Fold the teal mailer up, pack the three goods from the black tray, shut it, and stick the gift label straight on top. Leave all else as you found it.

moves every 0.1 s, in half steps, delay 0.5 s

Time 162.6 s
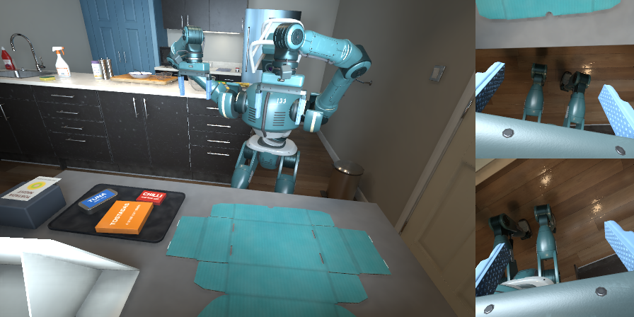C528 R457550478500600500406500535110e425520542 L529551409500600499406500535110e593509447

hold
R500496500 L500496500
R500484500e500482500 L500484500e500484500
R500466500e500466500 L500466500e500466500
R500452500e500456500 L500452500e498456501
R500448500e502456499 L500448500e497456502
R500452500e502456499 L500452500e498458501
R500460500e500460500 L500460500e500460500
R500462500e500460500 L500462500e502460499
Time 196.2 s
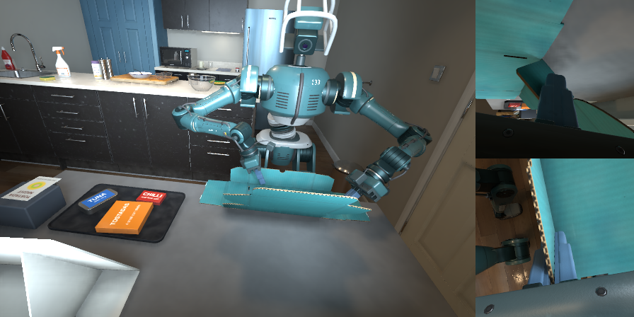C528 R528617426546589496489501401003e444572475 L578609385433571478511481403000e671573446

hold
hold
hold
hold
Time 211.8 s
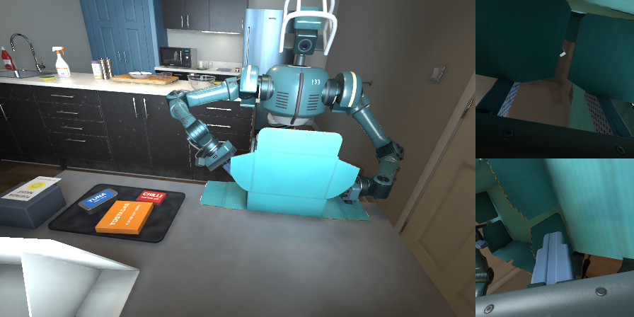C528 R502604413568571483431571517000e435560490 L565601405400502508492500400073e664596460

R500502497
L502524496 B499499500
L504524495 B498498500
L505524491 B496498500
L507524487 B494497500
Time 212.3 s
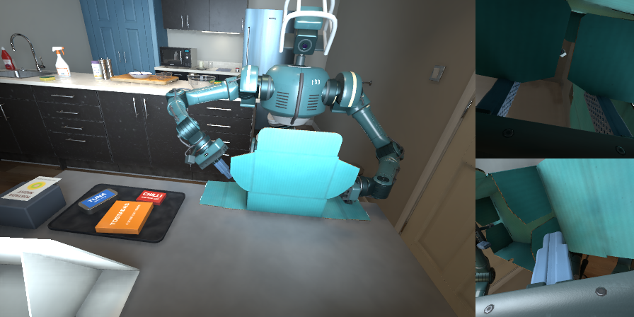C528 R497602412568571483431571517000e434559492 L565601405400502508492500400073e664596460

L509524483 B492496500
L510524480 B491495500
L511524479 B490494500
L513524475 B489493500
L515522473 B488493499
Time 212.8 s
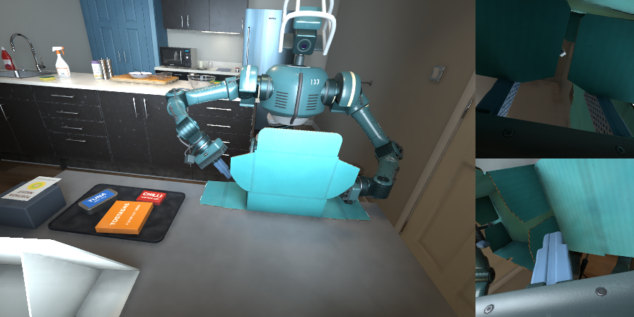C528 R496603413568571483431571517000e433559492 L565601405400502509491500400073e664596461

L515522471 B487492499
L515522471 B487492500
L514522469 B487492500
L514522469 B486492500
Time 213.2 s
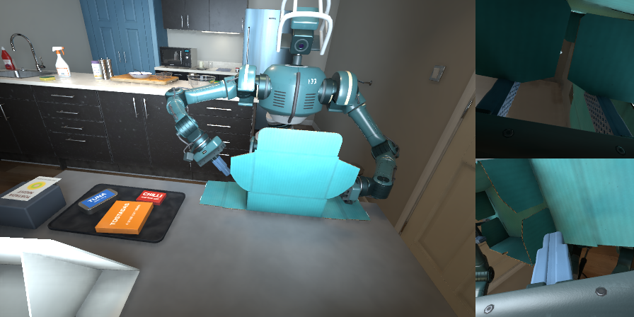C528 R495602417568571483431571517000e432559496 L565601405400502509491500400073e661595463

L515522468 B486492500
L514522469 B487492500
L513522472 B487492500
L513522472 B487493500
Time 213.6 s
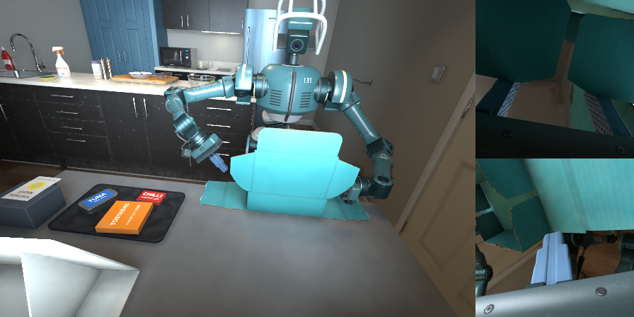C528 R492602423568571482431571517000e429559502 L565601405400502509491500400074e656594465

L512522473 B488493499
L512522476 B489494499
L510522480 B491494500
L506522482 B492495500
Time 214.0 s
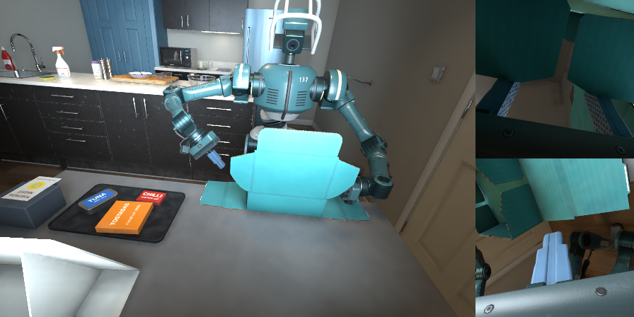C528 R489602430568571482431571518000e426559509 L565601405400502509491500400074e650593468

L506522485 B493496500
L504522489 B495497500
L502522493 B497498500
L502522496
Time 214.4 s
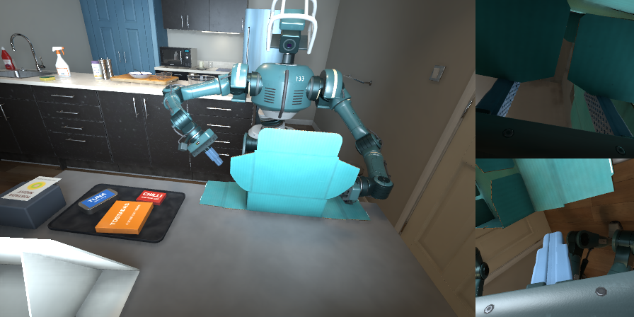C528 R486602435568571482431571518000e423559514 L565602405400502509491500400074e645591470

L500522497
hold
hold
R490512497481508528520 L500506497500500500500
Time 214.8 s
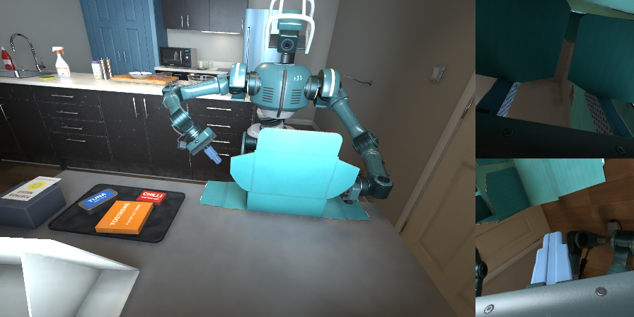C528 R485602438568571482431571518000e422559517 L565602405400502509491500400074e642590471

R480520498459514555500 L500510497
R480514500453514560500 L500512500
R482508499457514552500 L500514500
R482508496460512549500
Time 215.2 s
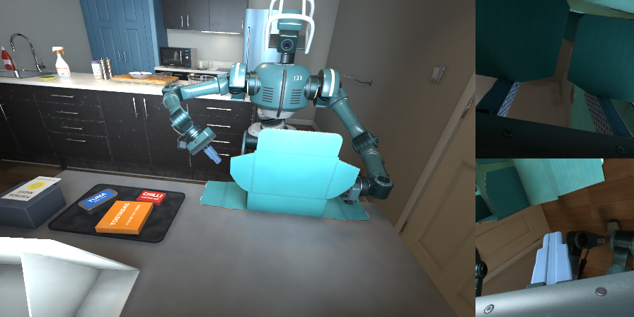C528 R485602438568571482431571518000e422559518 L565602405400502509491500400074e641590471

R485516497462512545500
R486528501462512542500
R487534503462510540500
R491550502462508532500
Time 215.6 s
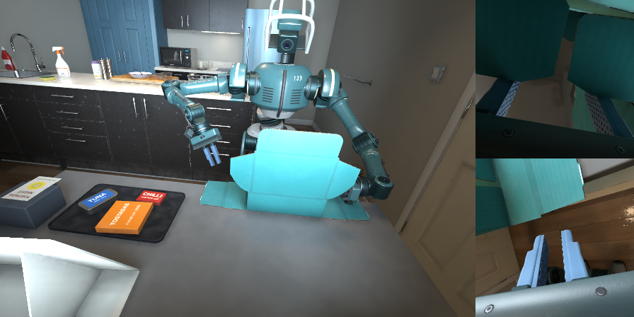C528 R482605438543581460414550510017e420554524 L565601405400501509491500400075e641590471

R498574504464506523500e515554493
R499564486475502514500
R498536458486500508500
R496514442
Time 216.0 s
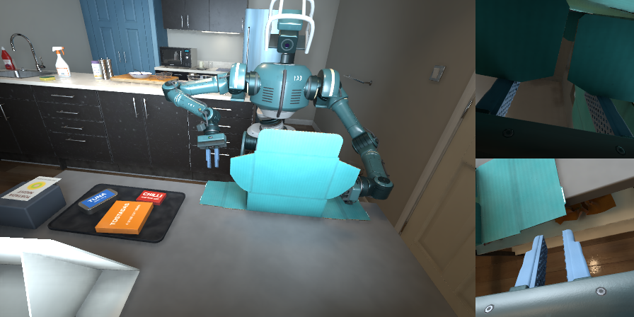C528 R479610439508573432402518508020e420556526 L565601405400501509491500400075e641590471

R494502441498500501500
R495498458
hold
R502468496503500500500
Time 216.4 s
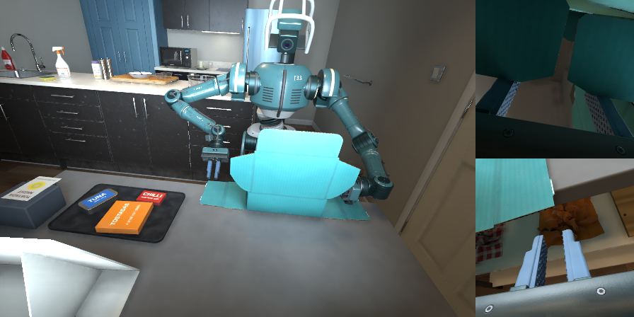C528 R478623437496558418401506509020e423566525 L565601405400501509491500400075e641590471

R506432498507500499500
R515412496512500496500
R525414496518500494500
R538418493521498491500e502470458
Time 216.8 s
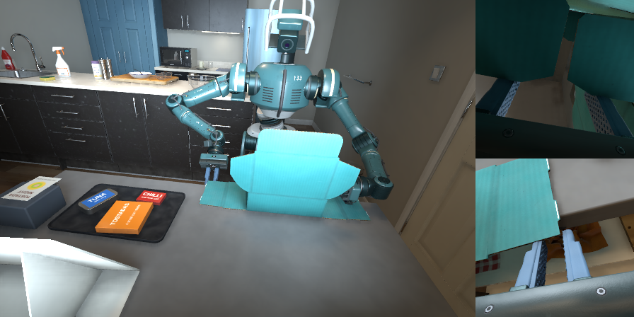C528 R477624427495556417401505509020e425571519 L565601405400501509491500400075e641590471

R548424490525496486500
R561434488531496481500
R576444487536496477500
R590456485537492469500
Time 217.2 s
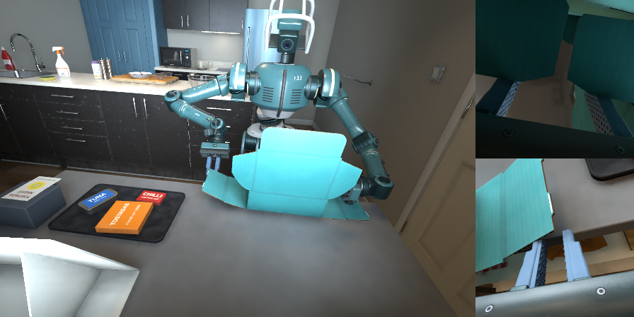C528 R479609427496561421401506510020e424566518 L566601405400501509491500400074e641590471

R595468485533490461500
R567482488523494472500
R528494493509498488500
hold
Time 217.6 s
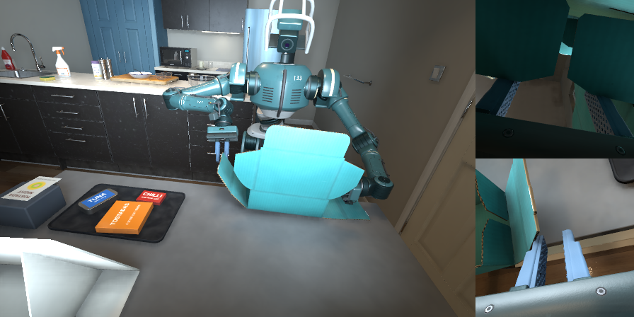C528 R490594426506576435402515509020e426561507 L565601405400501508492500400075e641590471

R498502497499500498500
R473514501502498486500
R441528508507496469500
R423540512508494461500
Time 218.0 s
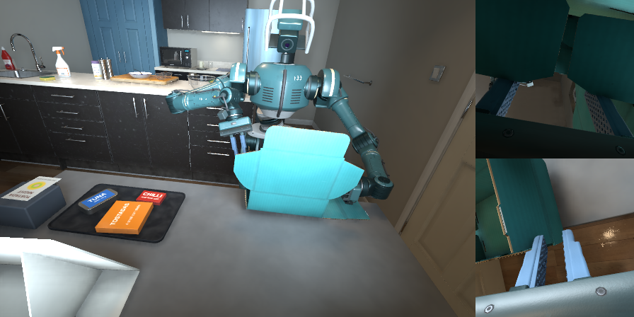C528 R506588424525584453406533509020e433561493 L565601405400501508492500400075e641590471

R423544512505494458500
R432550510502496460500
R435558508500498462500
R441568506500498467500
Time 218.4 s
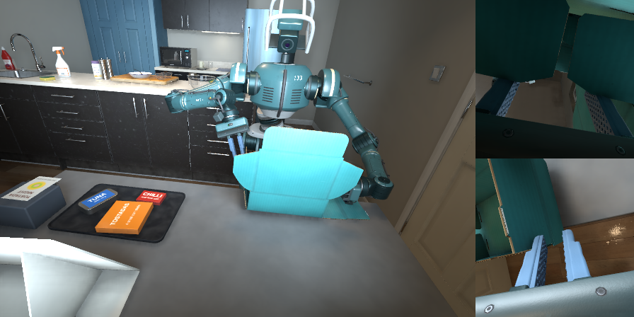C528 R502590424532583454409540508020e432562496 L565601405400501508492500400074e641590471

R451572503499498473500
R471554502499498483500
R490522497
R497502467e508508474
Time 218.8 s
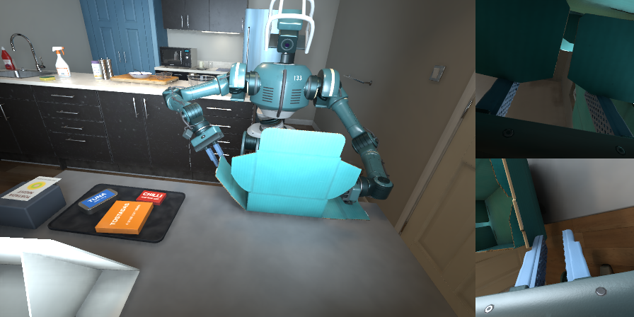C528 R486599426557571458424565507020e423562515 L565601405400501509491500400075e641590471

R494498431
R494498411501500502500
R494500411
R496500440
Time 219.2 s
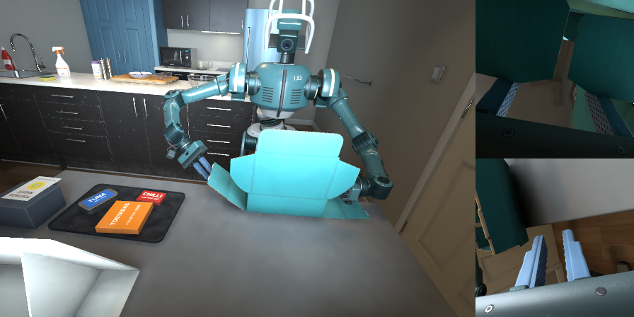C528 R477612426568560458436577506020e423566522 L565601405400501509491500400075e641590471

R499500476
hold
hold
R516478485497502502535 L500514500499500498494
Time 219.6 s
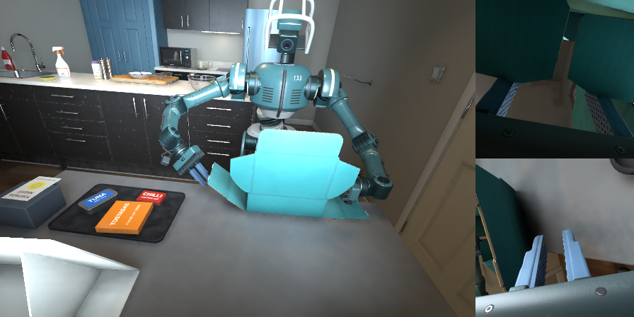C528 R475611412568560458436577506020e427570511 L565601405400501509491500400075e641590471

R535454470494502505500
R552444475
R560448486498500501500
R572454492
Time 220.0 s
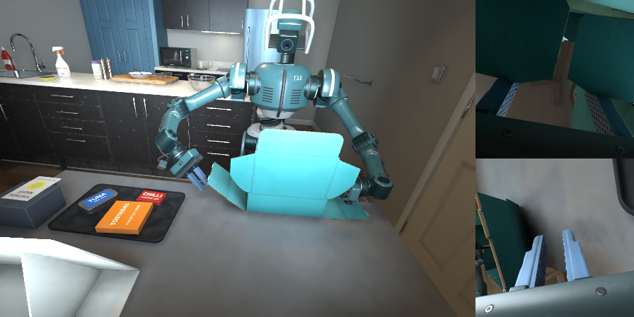C528 R475611406568560458436577506020e431572504 L565601405400501509491500400075e641590471

R577464491498502501500e509486475
R580480488497504500500e513494475
R585494485496504498500e521504471
R582508482493506498500e525512470
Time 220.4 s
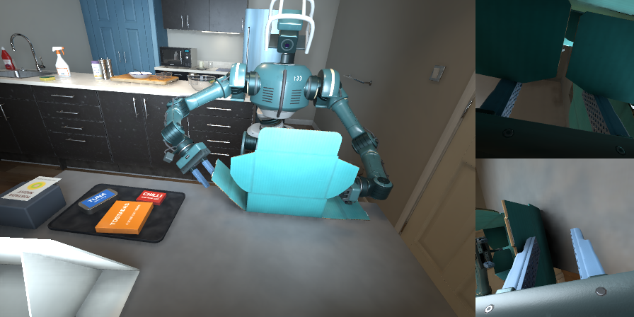C528 R483601402566560456434575505042e432570501 L565602405400501508492500400069e641591471

R579512481494506502500
R553514487498504517500
R526516495500502533500
R509518498502500542500
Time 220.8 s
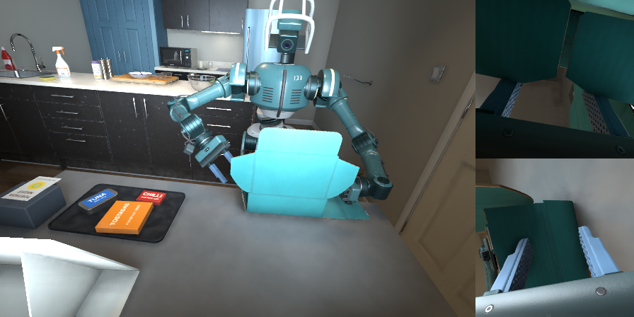C528 R500595401566560454435576505055e434568496 L565602405400501508492500400069e641590471

R507520499503500543500 L500510500499502498500
R504522499504500545500
R503522498504500545500
R502524499504500545500
